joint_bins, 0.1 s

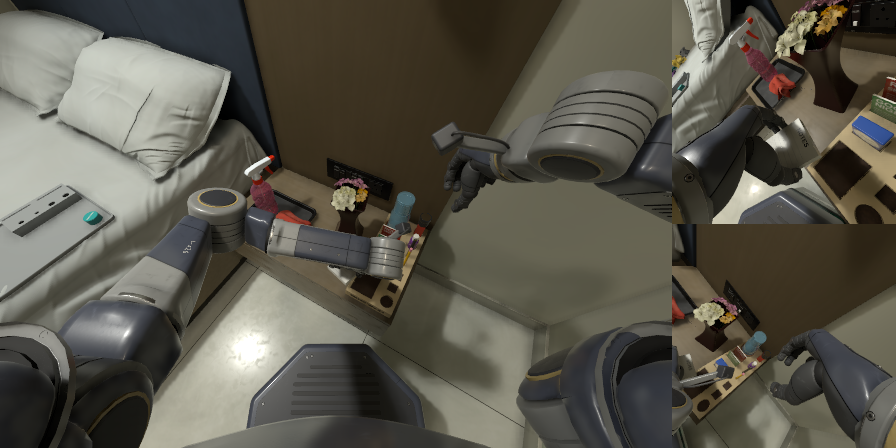R joints 67 101 -64 127 79 -91 70, 403 -217 428, 1 0 -100, 99 -15 1, 35, tips 15 21 125, 23 72 126, 6 72 126, -10 40 66, -21 40 59. L joints -5 67 -100 87 43 -105 139, 400 -32 155, 0 -5 -100, -73 -68 3, 65, tips 16 -6 125, 24 -87 126, 6 -86 125, -10 -43 56, -22 -42 51. Torso joints 258. Base. Head 0 54. Camera 105 -1 757, 58 0 -81, 0 -100 0

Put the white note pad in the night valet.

128 128 128 128 128 128 128 95 128 128 128 128 128 128 128 128 128 128 128 128 128 128 128 112 122 133 104 130 131 136 133 128 128 128 128 128 128 128 128 128 128 128 128 128 128 128 128 128 128 128 128 128
